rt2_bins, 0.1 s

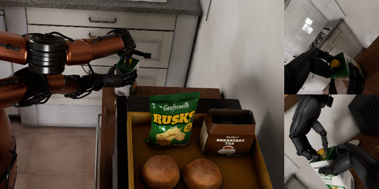R 554 352 1024, 55 83 -6, 84 -55 4, 59, tips 16 3 105, 17 75 105, 3 74 105, -9 74 102. L 555 356 1060, 5 11 -99, -8 -99 -11, 17, tips 12 -25 104, 18 -57 105, 4 -54 105, -11 -50 102. Camera 463 -847 2019, 10 73 -68, 99 -5 9

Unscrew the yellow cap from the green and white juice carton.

0 128 128 128 128 128 128 117 128 129 127 128 127 128 128 128 128 128 128 128 128 128 128 128 128 128 248 128 130 129 128 127 129 128 128 128 128 128 128
